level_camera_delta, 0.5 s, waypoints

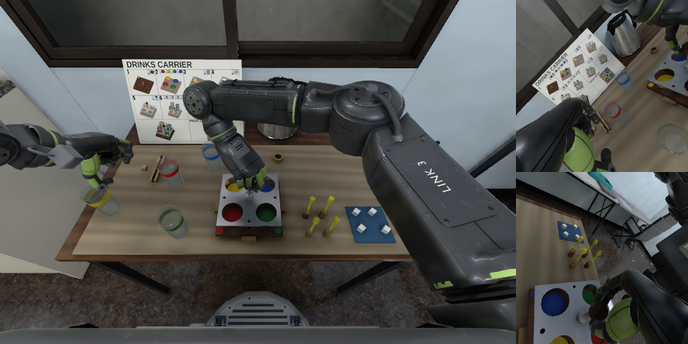R -21 429 310, 0 100 -1, 74 -1 -67, 27, tips 16 23 125, 24 65 125, 7 65 125, -10 40 66, -22 39 59. L -313 369 287, 0 100 0, -25 0 -97, 27, tips 16 -18 107, 16 -76 108, 6 -43 74, -10 -40 66, -22 -39 59. Base. Head 0 52. Camera 585, 0 78 62, 100 0 0

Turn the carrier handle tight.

R500500501501536500483t500516496i499495497m499494497r500500495l502500495 L500500500500500500501t500500500i500499500m500499499r500500500l501500499 B500500500
